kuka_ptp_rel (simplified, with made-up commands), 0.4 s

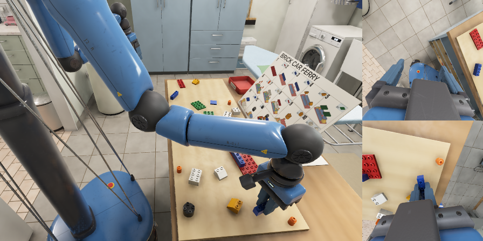R joints 55 24 75 0 -99 -46, 365 -627 55, 0 0 -100, -17 -99 0, 14. L joints 15 -3 129 0 -114 5, 412 303 160, 21 6 -98, 34 -94 2, 94. Torso joints 781. Base. Camera 27 -714 531, 46 65 -61, 82 -57 2

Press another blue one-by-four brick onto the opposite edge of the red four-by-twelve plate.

R: PTP_REL {A1 -12.23, A2 -3.44, A3 9.19, A4 0.01, A5 -5.76, A6 -20.74}
R: GRIP(0.0)
L: PTP_REL {A1 -0.25, A2 -0.06, A3 0.18, A4 -0.13, A5 -0.07, A6 0.18}
